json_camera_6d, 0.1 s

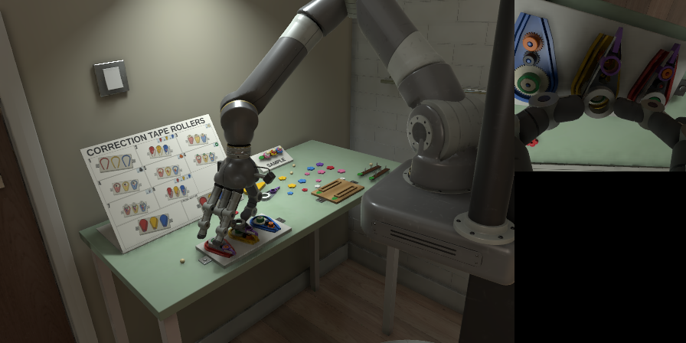R -49 130 1042, -2 96 29, -60 22 -77, 28, tips 0 -28 158, 30 111 168, 0 23 161, -30 100 174. Base. Camera 569, -7 -92 -39
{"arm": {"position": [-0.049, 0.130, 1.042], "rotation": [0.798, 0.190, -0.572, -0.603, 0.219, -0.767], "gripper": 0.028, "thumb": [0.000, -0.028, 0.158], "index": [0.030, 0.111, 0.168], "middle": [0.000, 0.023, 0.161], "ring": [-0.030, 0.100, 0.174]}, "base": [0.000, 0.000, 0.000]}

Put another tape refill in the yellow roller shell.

{"arm": {"position": [-0.049, 0.135, 1.044], "rotation": [0.798, 0.188, -0.573, -0.603, 0.231, -0.763], "gripper": 0.013, "thumb": [0.000, -0.025, 0.157], "index": [0.030, 0.111, 0.168], "middle": [0.000, 0.018, 0.159], "ring": [-0.030, 0.101, 0.173]}, "base": [0.000, 0.000, 0.000]}
